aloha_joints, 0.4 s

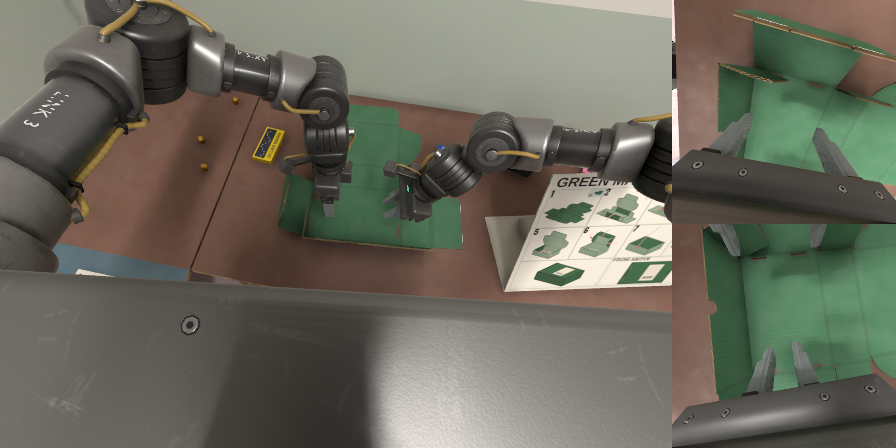R joints 65 32 -100 102 -45 -18 55, 455 -100 76, 8 41 -91, 99 4 10, 25. L joints 80 4 -112 87 -65 -8 81, 467 35 101, -1 -3 -100, 100 -4 -1, 84. Torso joints 851. Base. Camera 108 3 743, 41 3 -91, 6 -100 0
[1.402, 0.066, -1.958, 1.526, -1.134, -0.134, 1.422, 0.76, 1.141, 0.551, -1.750, 1.777, -0.789, -0.314, 0.957, 0.22, 0.851, 0.000, 0.000, 0.000]

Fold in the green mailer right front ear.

[1.267, 0.017, -2.027, 1.335, -1.027, -0.181, 1.296, 0.81, 1.216, 0.601, -1.867, 2.205, -1.041, -0.681, 1.224, 0.00, 0.850, 0.000, 0.000, 0.000]
